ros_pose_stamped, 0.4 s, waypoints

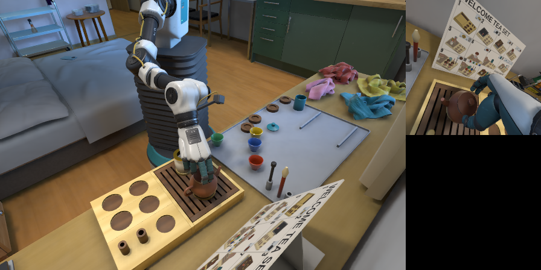R 433 -758 133, 2 0 -100, 59 -81 1, 57, tips 14 10 124, 24 83 125, 6 83 125, -10 40 65, -21 39 59. Base. Camera 597 -1175 631, -27 72 -63, 95 32 -4
pose: {position: {x: 0.4331, y: -0.7579, z: 0.1330}, orientation: {x: 0.951, y: 0.308, z: 0.009, w: 0.004}}
gripper: {position: 0.0573}
thumb: {thumb_x: 0.0145, thumb_y: 0.0105, thumb_z: 0.1243}
index: {index_x: 0.0236, index_y: 0.0828, index_z: 0.1255}
middle: {middle_x: 0.0061, middle_y: 0.0827, middle_z: 0.1249}
ring: {ring_x: -0.0098, ring_y: 0.0404, ring_z: 0.0654}
little: {little_x: -0.0211, little_y: 0.0394, little_z: 0.0590}
base: {forward: 0.0000, left: 0.0000, turn_left: 0.000}

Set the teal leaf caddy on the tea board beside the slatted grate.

pose: {position: {x: 0.4535, y: -0.7129, z: 0.1569}, orientation: {x: 0.933, y: 0.359, z: 0.009, w: 0.004}}
thumb: {thumb_x: 0.0146, thumb_y: 0.0106, thumb_z: 0.1244}
index: {index_x: 0.0235, index_y: 0.0830, index_z: 0.1255}
middle: {middle_x: 0.0061, middle_y: 0.0825, middle_z: 0.1249}
ring: {ring_x: -0.0098, ring_y: 0.0402, ring_z: 0.0654}
little: {little_x: -0.0208, little_y: 0.0395, little_z: 0.0591}
